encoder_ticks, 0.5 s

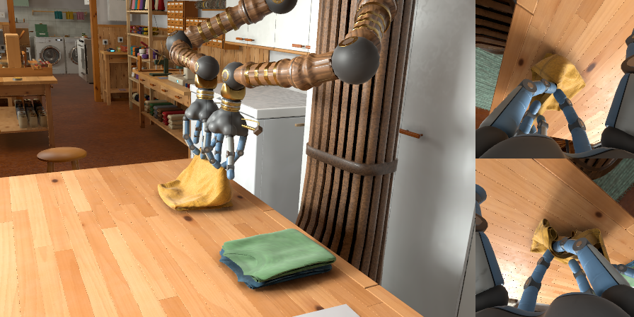R joints 48 67 -113 125 52 -80 13, 504 -95 995, 11 8 -99, 34 93 11, 182, tips 0 -142 158, 9 0 175, 0 60 179, -10 0 175. L joints 43 70 -113 121 55 -76 -25, 520 69 994, 10 -9 -99, 36 93 -5, 191, tips 0 151 152, 9 0 175, 0 -60 179, -9 0 175. Torso joints 543. Base. Camera 1252 1302 1440, -52 -81 -28, -85 53 3
2600,2807,759,3465,2635,1135,2199,182,0,-142,158,9,0,175,0,60,179,-10,0,175,2534,2846,762,3423,2678,1182,1761,191,0,151,152,9,0,175,0,-60,179,-9,0,175,543,0,0,2048

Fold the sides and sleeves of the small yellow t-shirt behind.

2573,2843,845,3405,2764,1120,2131,182,0,-142,158,-3,0,167,0,60,179,2,0,168,2499,2882,842,3352,2810,1162,1688,191,0,151,152,-3,0,167,0,-60,179,3,0,167,545,0,0,2048
